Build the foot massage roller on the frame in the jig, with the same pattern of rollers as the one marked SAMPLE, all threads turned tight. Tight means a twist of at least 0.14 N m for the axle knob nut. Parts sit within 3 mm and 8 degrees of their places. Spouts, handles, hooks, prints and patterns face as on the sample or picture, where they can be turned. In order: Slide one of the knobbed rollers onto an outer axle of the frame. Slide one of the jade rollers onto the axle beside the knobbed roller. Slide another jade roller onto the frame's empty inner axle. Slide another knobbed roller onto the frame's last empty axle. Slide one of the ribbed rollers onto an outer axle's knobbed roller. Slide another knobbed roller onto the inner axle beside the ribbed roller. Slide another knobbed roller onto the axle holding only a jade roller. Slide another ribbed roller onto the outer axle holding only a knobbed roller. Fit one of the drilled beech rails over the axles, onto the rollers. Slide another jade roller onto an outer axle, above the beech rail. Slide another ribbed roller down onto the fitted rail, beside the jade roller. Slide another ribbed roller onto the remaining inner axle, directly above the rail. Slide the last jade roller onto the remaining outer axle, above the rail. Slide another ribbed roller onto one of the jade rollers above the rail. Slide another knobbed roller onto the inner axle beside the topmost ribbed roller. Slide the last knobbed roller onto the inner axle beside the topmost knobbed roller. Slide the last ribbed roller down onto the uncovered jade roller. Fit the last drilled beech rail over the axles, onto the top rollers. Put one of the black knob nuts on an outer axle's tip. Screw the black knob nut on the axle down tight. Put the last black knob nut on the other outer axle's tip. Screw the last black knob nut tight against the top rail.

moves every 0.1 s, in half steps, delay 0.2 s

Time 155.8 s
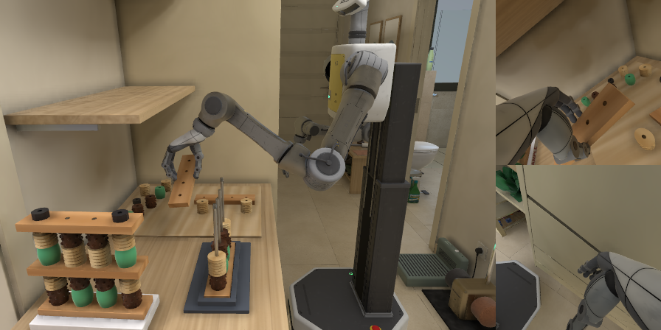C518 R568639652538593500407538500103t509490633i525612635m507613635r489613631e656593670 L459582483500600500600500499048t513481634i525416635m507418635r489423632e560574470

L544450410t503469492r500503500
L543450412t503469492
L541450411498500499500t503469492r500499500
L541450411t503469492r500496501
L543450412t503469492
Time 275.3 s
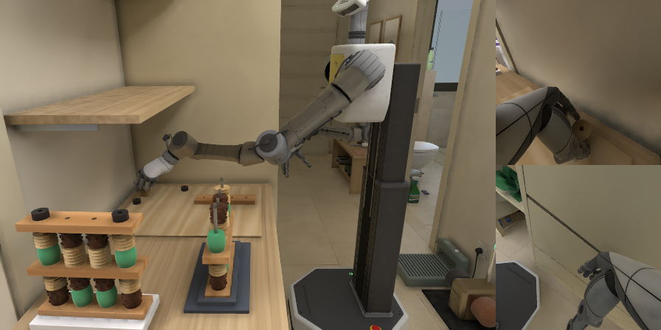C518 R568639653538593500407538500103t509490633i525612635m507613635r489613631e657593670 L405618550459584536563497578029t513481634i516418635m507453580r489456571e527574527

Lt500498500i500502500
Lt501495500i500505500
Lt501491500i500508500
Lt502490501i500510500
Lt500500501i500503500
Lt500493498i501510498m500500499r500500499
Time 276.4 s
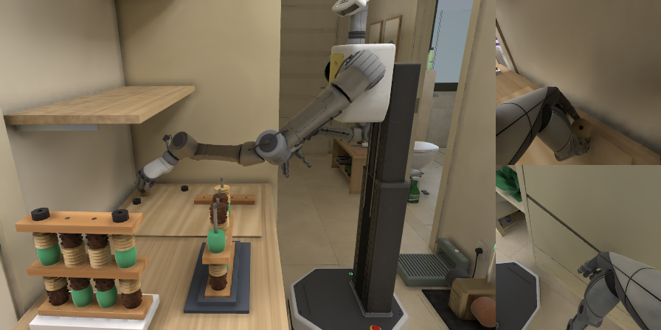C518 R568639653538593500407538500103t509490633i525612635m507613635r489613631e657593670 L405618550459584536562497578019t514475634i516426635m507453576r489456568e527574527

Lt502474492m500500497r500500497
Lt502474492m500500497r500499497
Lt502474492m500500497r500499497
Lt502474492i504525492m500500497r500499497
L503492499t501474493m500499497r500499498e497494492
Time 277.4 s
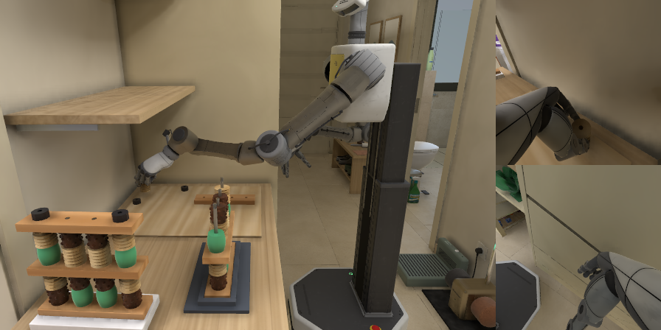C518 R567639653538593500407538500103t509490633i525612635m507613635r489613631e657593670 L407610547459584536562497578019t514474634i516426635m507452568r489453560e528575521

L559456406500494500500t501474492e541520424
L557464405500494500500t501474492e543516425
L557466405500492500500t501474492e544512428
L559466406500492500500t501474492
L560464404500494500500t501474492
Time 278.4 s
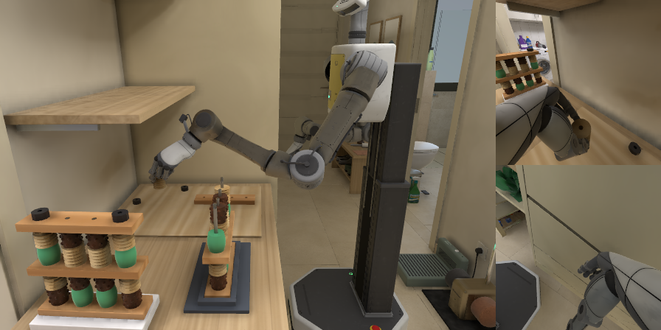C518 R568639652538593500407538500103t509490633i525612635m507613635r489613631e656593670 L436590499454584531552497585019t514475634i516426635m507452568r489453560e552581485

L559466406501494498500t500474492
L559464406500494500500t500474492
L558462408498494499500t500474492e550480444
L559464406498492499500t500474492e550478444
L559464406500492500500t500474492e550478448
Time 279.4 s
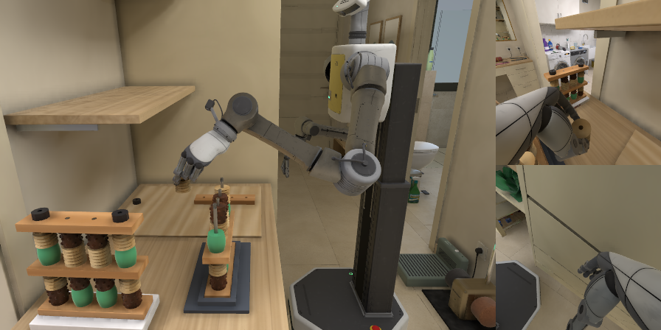C518 R568639652538593500407538500103t509490633i525612635m507613635r489613631e656593670 L465572450451583525542497591019t515474634i516426635m507452568r489453560e579573459

L558464408500492500500t499474492e547468464
L560464409500494500500t499474492
L560462409498492499500t499474492
L557464410498492499500t499474492
L554470412500492500500t499474492
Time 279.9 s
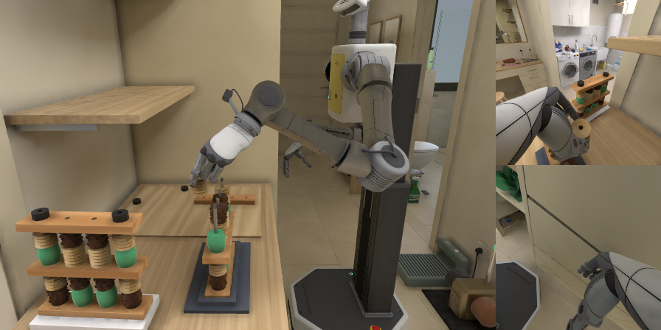C518 R568639652538593500407538500103t509490633i525612635m507613635r489613631e656593670 L480564425450584522536497593019t514474634i516426635m507452568r489453560e591566451

L539488430t499474492
L521504450t499474492
L509508476498498499500t499474492
L503502495t499474492
Lt499474492
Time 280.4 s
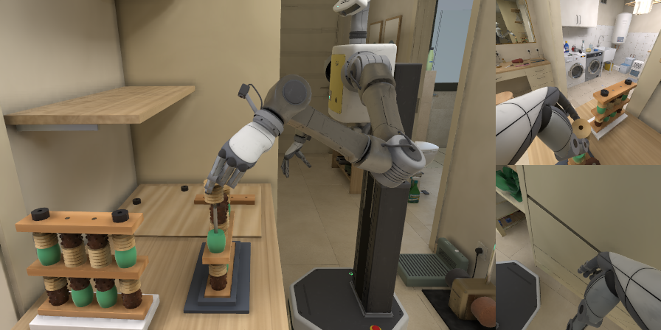C518 R568639652538593500407538500103t509490633i525612635m507613635r489613631e656593670 L487562409449584521533496594019t514474634i516426635m507452568r489453560e596562448

Lt499474492
Lt499474492
Lt499474492
Lt498474492
Lt498474492
Lt498474492
Lt498474492
L503496503t498474492
L502496505t498474492
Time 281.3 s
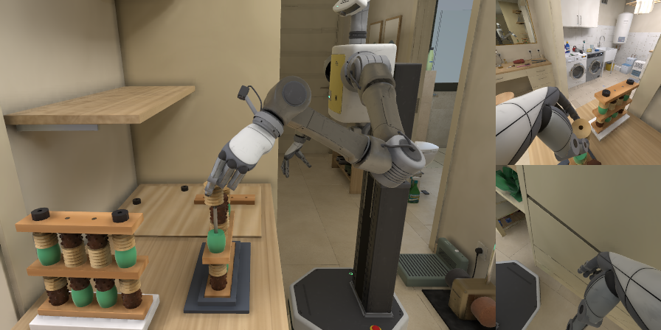C518 R568639652538593500407538500103t509490633i525612635m507613635r489613631e656593670 L487562409449584520532497595019t514474634i516426635m507452568r489453560e596562448

Lt498474492
Lt498474492
Lt498474492
Lt498474492
L504498502t498474492
L504500500t498474492
L503502499t497474492
L502506501t497474492
L501508503t497474492
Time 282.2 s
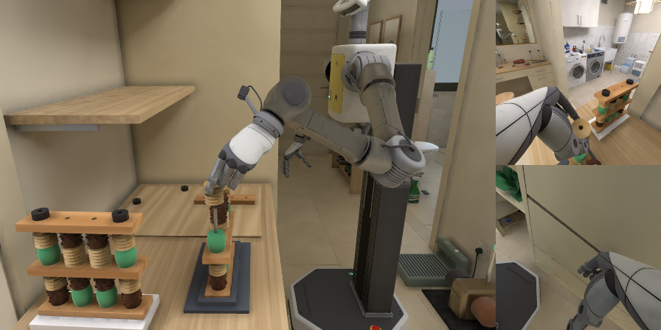C518 R568639652538593500407538500103t509490633i525612635m507613635r489613631e656593670 L487562409449584520532497595019t514474634i516426635m507452568r489453560e596563448

L503508503t497474492
Lt497474492
Lt497474492
Lt497474492
Lt497474492
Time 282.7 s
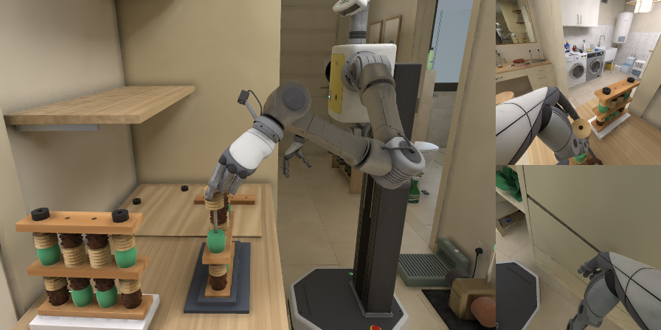C518 R568639652538593500407538500103t509490633i525612635m507613635r489613631e656593670 L487564409449584520532497595019t514474634i516426635m507452568r489453560e596564449

L502504501t497474492
L502526501t497474492
L503548503t497474492i505525492
L503554503t497474492e513522515
L502548501t497474492
L501540503t497475492i502525492
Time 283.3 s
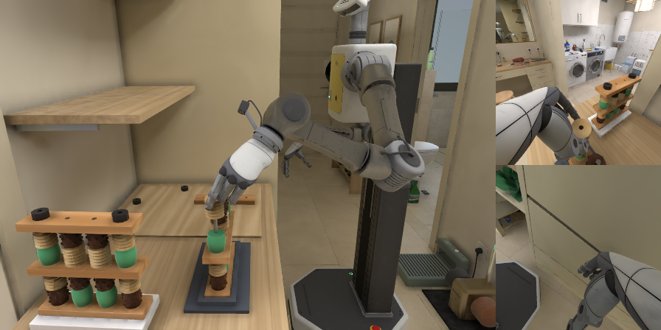C518 R568639652538593500407538500103t509490633i525612635m507613635r489613631e656593670 L487572409449584520532497595019t515474634i518426635m507452568r489453560e598567451

L501528503t497475492
L501514503t497475492
Lt497475492
Lt497475493
Lt497475493
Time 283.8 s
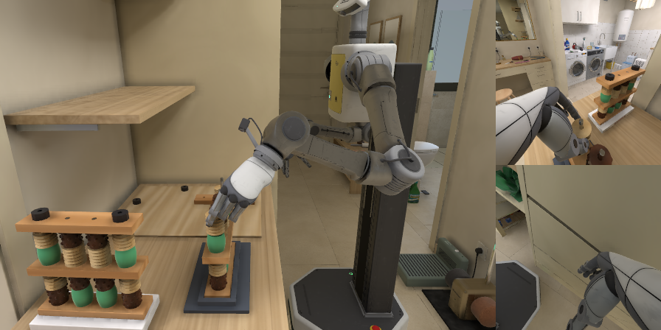C518 R568639652538593500407538500103t509490633i525612635m507613635r489613631e656593670 L488579409449584520532497595019t515474634i518426635m507452568r489453560e599570453

Lt498482495i502518495
L502498501t499495499i500505499
L503498499t500501500i500499500
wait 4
L506496501
L528492493t500498500
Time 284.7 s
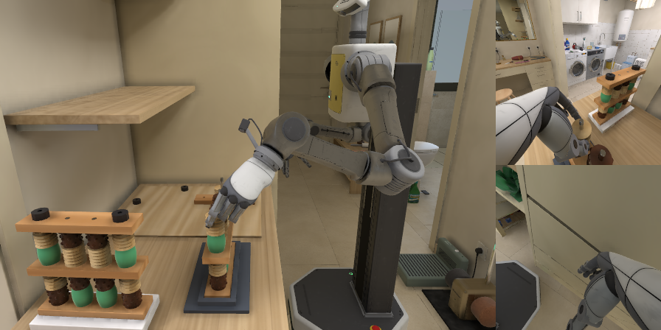C518 R568639652538593500407538500103t509490633i525612635m507613635r489613631e656593670 L488579409449584520532497595023t514477634i518424636m507452568r489453560e599570453

L550488483
L558486480
L551488484i499500500m500501504r500502504
L530492492i499499500m500502507r500503507
L512496499i499499500m500502508r500503507
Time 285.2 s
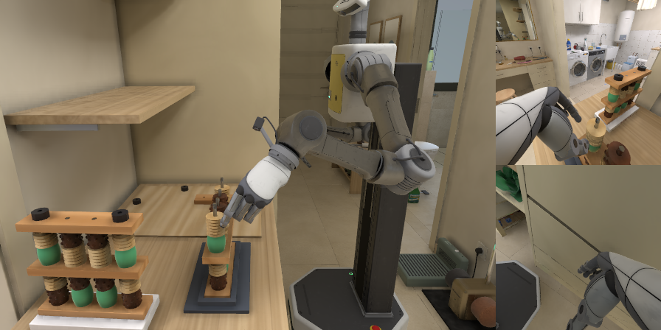C518 R568639652538593500407538500103t509490633i525612635m507613635r489613631e656593670 L498577405449584520532497595020t514475634i518425635m507452569r489454561e607569453

Lm500500507r500501506
hold
Lm500499503r500500503
hold
Lt500501501i500498501m499500502
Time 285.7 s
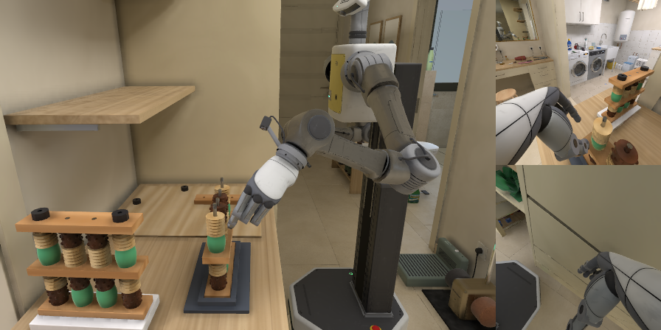C518 R568639652538593500407538500103t509490633i525612635m507613635r489613631e656593670 L499577404449584520532497595020t514475634i517424635m507453579r489456571e608569452

Lt498508502i501489502m499499512r500501505
Lt496520502i502481502m498490534r499500526
Lt495528499i505473499m498460549r498471553
Lt496525497i506476497m500438538r498441552
Lt498515497i506486497m502448517r501442528
Lr501465505
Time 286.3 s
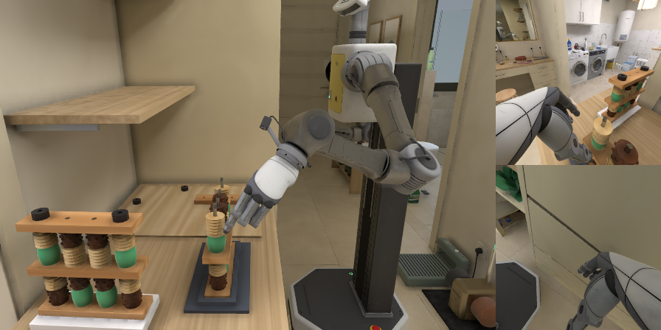C518 R568639652538593500407538500103t509490633i525612635m507613635r489613631e656593670 L499577404449584520532497595071t510500635i521397637m504428628r488443617e608569452

Lm501492500r501483498
Lt500501500i500499500r500490499
L502490514497508501500t501494501i500506501m500504500r500504499
L505480537495522502500t501491501i500510501m500508500r500511500
L509468566489538504500t502490501i500512501m500511500r500511500
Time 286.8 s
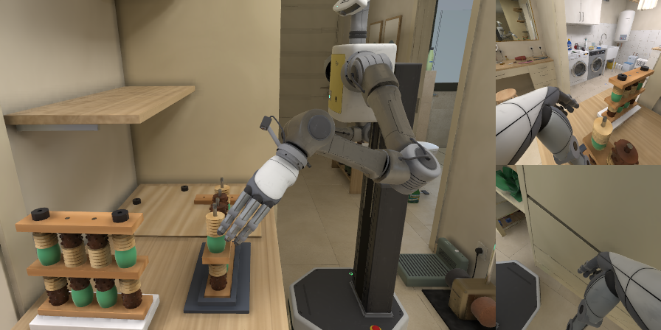C518 R568639652538593500407538500103t509490633i525612635m507613635r489613631e656593670 L499577404449584520532497595104t509510633i525388635m507388636r488389632e608569452

L512458589485550504500t501493500i500510500m500511500r500509500
L513452601483558503500i500509500m500511500r500505500
L512450607483562503500t501497499i500503500m500505500r500504500e546462482
L511452606482562505500i500502500m500504500e538458480
L511454606484562506500t501497500e528458482
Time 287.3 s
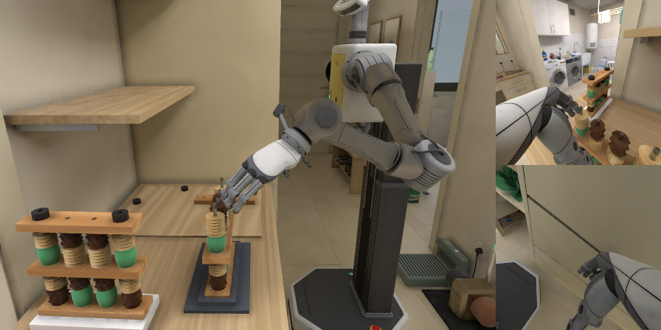C518 R568639652538593500407538500103t509490633i525612635m507613635r489613631e656593670 L501569424457586528566508575076t511498634i525406636m507405635r489404631e619564450

L507460609484564506500t501497500r500501500e515462483
L503474614483568503500t501497500e501466483
L494494614482568505500t500500499i500499500e488472483
L488514613482568505500t500494500i500503500m500502500e474480486
L481534608482566505500t500499500i500500499m500500499
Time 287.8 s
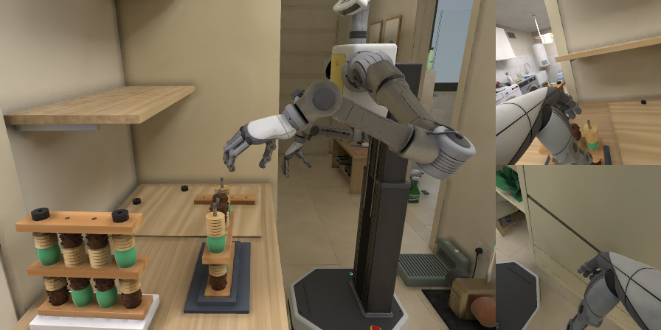C518 R568639652538593500407538500103t509490633i525612635m507613635r489613631e656593670 L503560452471590534594520526070t511493634i525406636m507407636r489406631e622555446

L476546604483564503500t500499500i500500499m500499500
L476552601483562503500i500499500m500499500
L475554598482562505500
L475556598484562506500
L475558598485562504500
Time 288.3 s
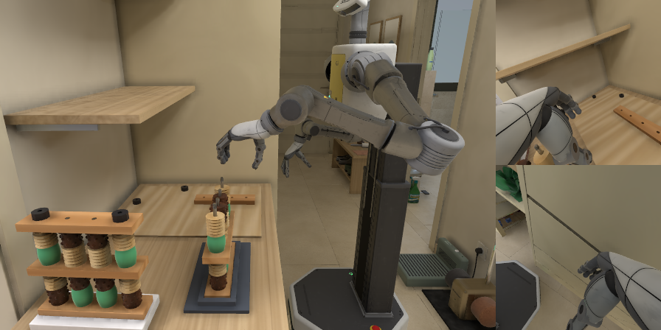C518 R568639652538593500407538500103t509490633i525612635m507613635r489613631e656593670 L498571478487594531592523468068t512491634i525407635m507407635r489406631e609553443

L476558601483560503500e407522515
L476556601482560505500
L476556601484560506500
L476556599484560506500
L478556600482560505500
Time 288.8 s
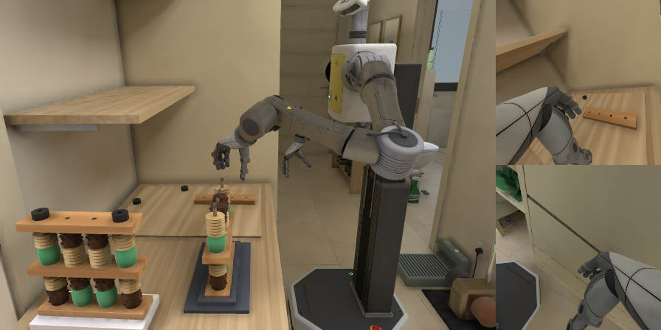C518 R568639652538593500407538500103t509490633i525612635m507613635r489613631e656593670 L492587502498598520561517423068t512491634i525407635m507407635r489406631e586558447

L478556600482560505500
L480556596482558505500
L481560595485556504500
L486558573488544503500
L492552542492524503500
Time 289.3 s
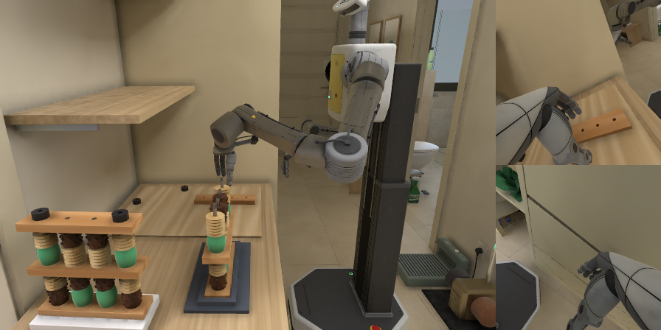C518 R567639652538593500407538500103t509490633i525612635m507613635r489613631e656593670 L485604529501600503507503400068t512491634i525407635m507407635r489406631e559564461

L500536515497508503500
L503518503
hold
L502498501
hold
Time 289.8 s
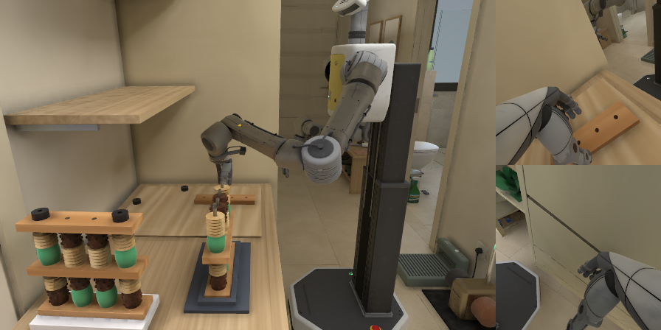C518 R568639652538593500407538500103t509490633i525612635m507613635r489613631e657593670 L484612534500600500496500400068t512491634i525407635m507407635r489406631e555567466

hold
hold
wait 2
L503498499
hold
hold
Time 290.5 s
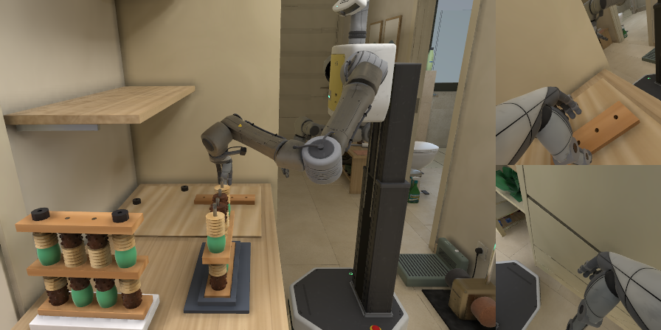C518 R568639652538593500407538500103t509490633i525612635m507613635r489613631e656593670 L484612534500600500496500400068t512491634i525407635m507407635r489406631e555567466

hold
L502514501
L501530503
L501540503
L499538502
L501534503
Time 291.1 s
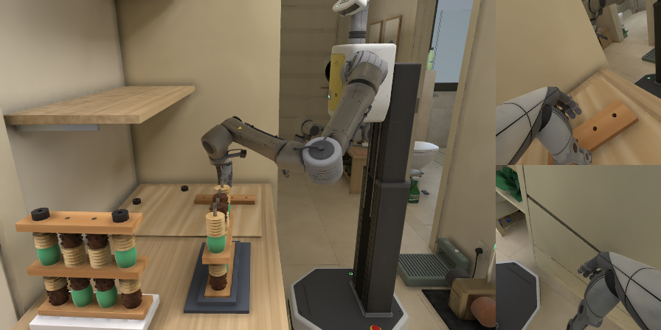C518 R568639652538593500407538500103t509490633i525612635m507613635r489613631e656593670 L484616534500600500496500400068t512491634i525407635m507407635r489406631e556569467

L501528503
L502516501
hold
hold
Lt500498500i500502500m500502500r500502500
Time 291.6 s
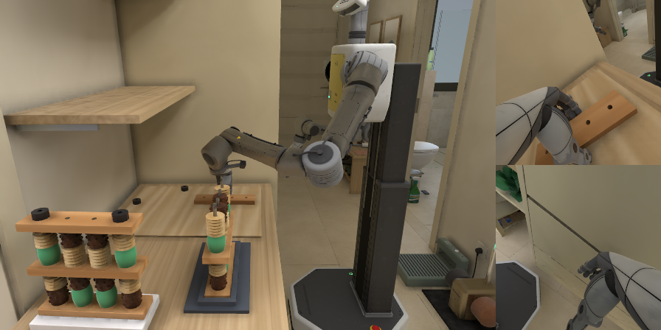C518 R568639652538593500407538500103t509490633i525612635m507613635r489613631e656593670 L484624534500600500496500400068t512491634i525407635m507407635r489406631e556571469

Lt501494500i500505500m500505500r500505500
Lt501491500i500508500m500508500r500508500
Lt502490500i500510500m500510500r500510500
Lt502490500i500511500m500511500r500510500
Lt499500500i500501500m500500499r500501500
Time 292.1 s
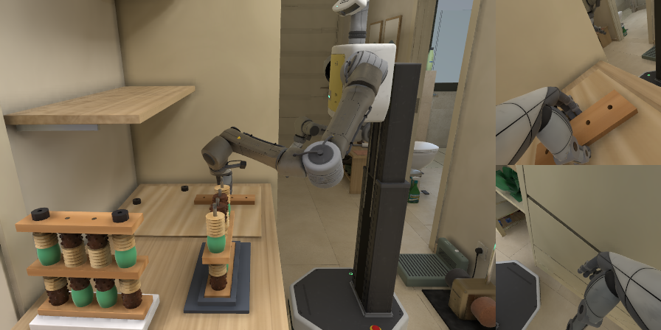C518 R568639652538593500407538500103t509490633i525612635m507613635r489613631e656593670 L484624534500600500496500400053t513484634i525414636m506414635r489415632e556571469

Lt501487498i499504499m500501499r500501500
Lt502474495i499510498m500504499r500503499
Lt503467492i499516497m500508498
Lt502469493r500505499
Lt503468493i499519497m500511498
Lt503468492
Lt503468492
Lt503467492
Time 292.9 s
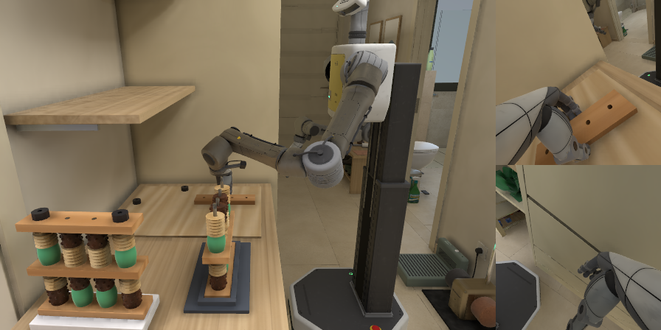C518 R568639652538593500407538500103t509490633i525612635m507613635r489613631e656593670 L484624534500600500497500400050t513483634i525416636m507416635r489416631e556571469

Lt503467492
Lt503467492
Lt503467492
L502494501t503467492
L501472498t503467492m499510498
L502442492500496500500t503467492
L503416475500484500500t503467492i498518496
L504404458502474501500t503467492e524468458
L503406442502466501500t503467492
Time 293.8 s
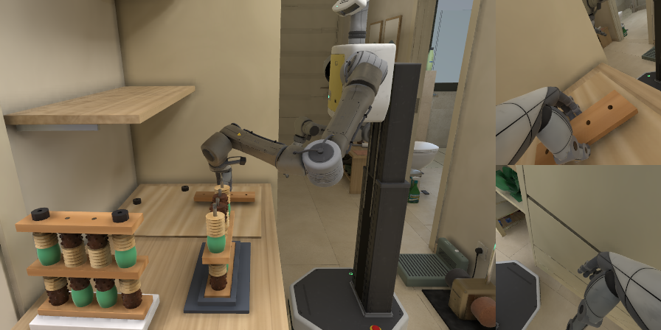C518 R567639652538593500407538500103t509490633i525612635m507613635r489613631e656593670 L484616533500600500499500400050t513483634i525416636m506416635r489416631e557567465

L504416434500462500500t503467492
L503422431500460500500t503467492
L502426428501460498500t503467492
L503432427501460498500t503467492
L501436421500460500500t503467492
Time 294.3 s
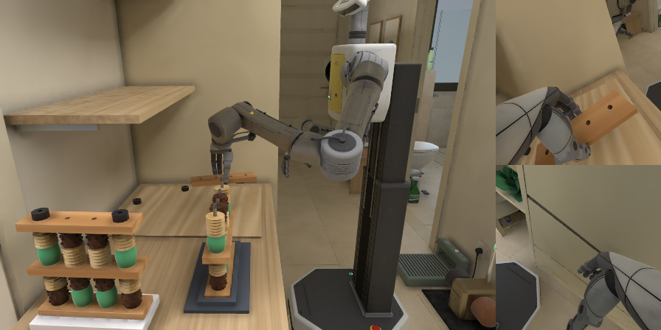C518 R568639652538593500407538500103t509490633i525612635m507613635r489613631e656593670 L484594517499600500530501405050t513483634i525417635m506416635r488416631e567557453

L501444417498462499500t502467492
L501450412498462499500t502467492
L499456411500460500500t502467492e542470475
L498458409500460500500t502467492e540474479
L497460406498460499500t502467492
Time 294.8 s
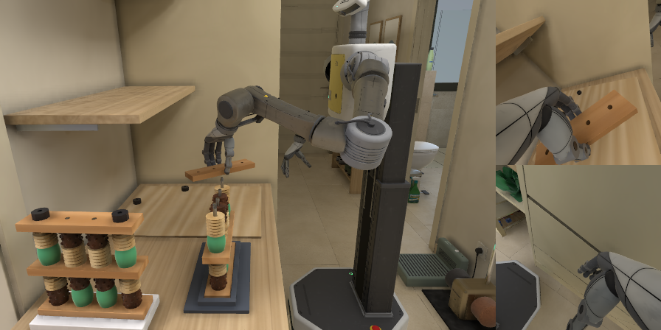C518 R568639652538593500407538500103t509490633i525612635m507613635r489613631e656593670 L484580495500600500561500421050t513483634i525417635m506416635r488416631e578547444

L498460404497460501500t502467492
L498462404497460501500t502467492
L500460405500462500500t502467492
L499460407500462500500t502467492
L497460406498460499500t502467492
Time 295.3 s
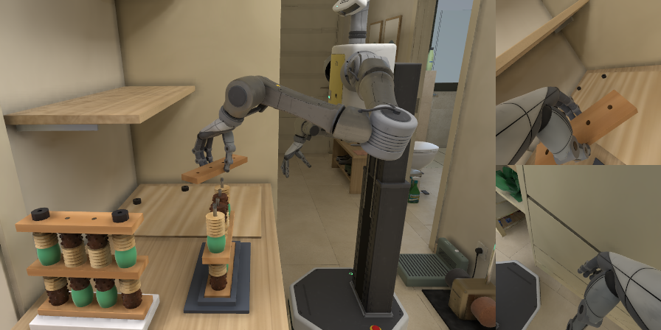C518 R568639652538593500407538500103t509490633i525612635m507613635r489613631e656593670 L483570470500600500585500448050t513483634i525417635m506416635r488416631e587540439

L498460404497460501500t502467492
L497460406497460501500t502467492
L499462407498460499500t502467492
L500466410498464499500t502467492
L500486428497474501500t502467492
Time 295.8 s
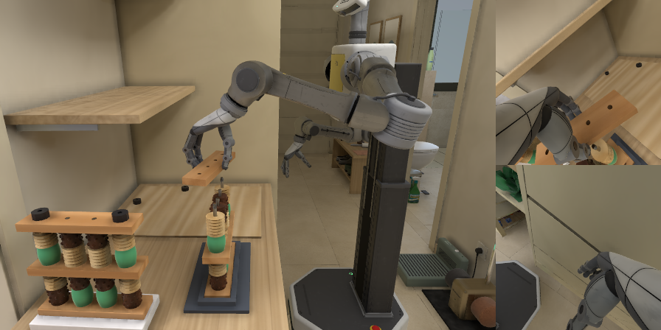C518 R568639652538593500407538500103t509490633i525612635m507613635r489613631e656593670 L482561445500600501598500481050t513483634i525417635m506416635r488416631e591533437

L500504447497486501500t502467492
L501508474t502467492
Lt502467492
L503498503t502467492
Lt502467492
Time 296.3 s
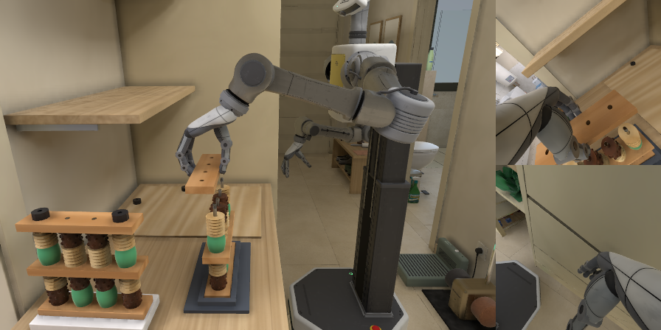C518 R568639652538593500407538500103t509490633i525612635m507613635r489613631e656593670 L481560430500600500600500497050t513483634i525417635m506416635r488416631e591531437

Lt501467492
Lt501467492
Lt501467492
Lt501467492
Lt501467492
Lt501467492
L503494503t501467492
L502494505t501467492
Lt501467492
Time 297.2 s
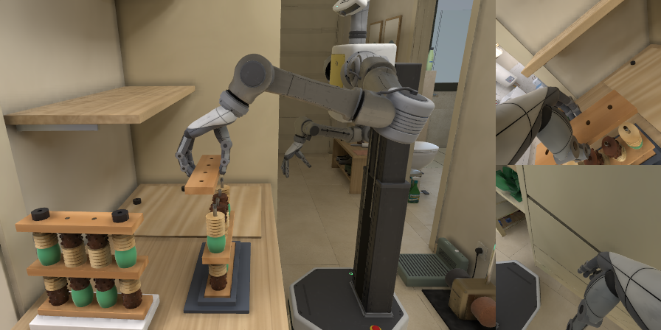C518 R568639652538593500407538500103t509490633i525612635m507613635r489613631e656593670 L481560430500600500600500497050t513483634i525417635m506416635r488416631e591532437

L503496503t501467492
Lt501467492
Lt501467492
L512504503500498500500t501467492
L526518501t501467492
L533528500t501467492
L530530501t501467492
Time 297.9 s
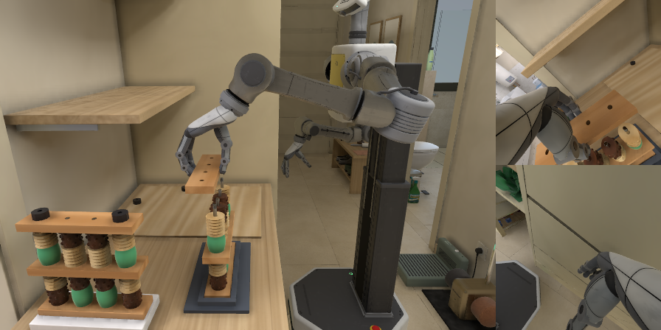C518 R567639652538593500407538500103t509490633i525612635m507613635r489613631e656593670 L482561431500600500600500497050t513483634i525417635m506416635r488416631e593533437

L519522502t501467492m500510498
Lt501467492
L503500503t501467492
Lt501467492
Lt500467492
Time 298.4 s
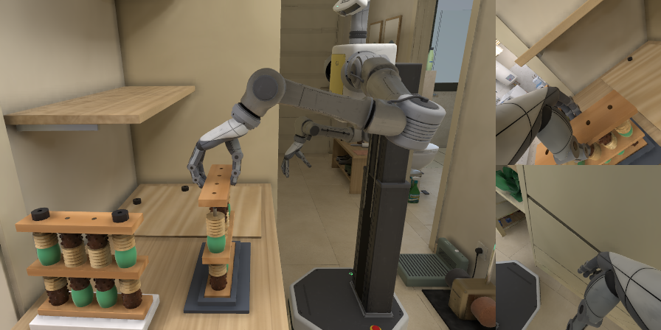C518 R568639652538593500407538500103t509490633i525612635m507613635r489613631e656593670 L487566430500600500600500497050t513483634i525417635m506416635r488416631e597536437

L504498502t500467492
L504504502t500467492
L502508501t500467492
L501508503t500467492
L503508503t500467492
